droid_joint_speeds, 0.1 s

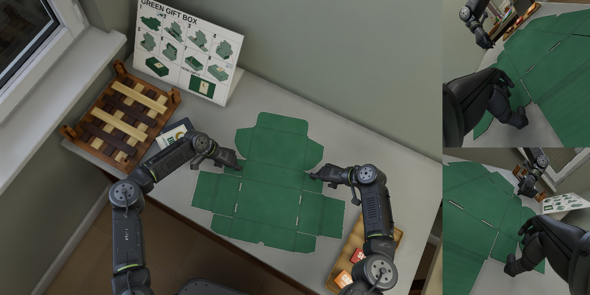R joints 79 33 -85 46 127 -72 -82, 627 -196 52, 0 11 -99, 8 99 11, 28, tips 13 11 90, 13 67 92, 5 37 63, -8 34 56, -18 33 50. L joints 74 36 -86 65 121 -59 -71, 589 132 16, 1 -10 -99, -7 99 -10, 28, tips 13 -11 91, 13 -67 91, 5 -37 62, -8 -34 56, -18 -33 50. Torso joints 610. Base. Camera 154 18 1316, 36 12 -93, 31 -95 0

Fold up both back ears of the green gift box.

[-0.15, -0.13, 0.07, -0.28, -0.03, -0.01, -0.20, 0.65, 0.000, 0.000, 0.000, 0.000, 0.000, 0.000, 0.000, 0.000, 0.000, 0.000, 0.000, 0.000, 0.000, 0.000, 0.000, -0.05, -0.02, 0.01, -0.05, 0.00, 0.01, -0.05, 0.65, 0.000, 0.000, 0.000, 0.000, 0.000, 0.000, 0.000, 0.000, 0.000, 0.000, 0.000, 0.000, 0.000, 0.000, 0.000, 0.000, 0.000, 0.000, 0.00]
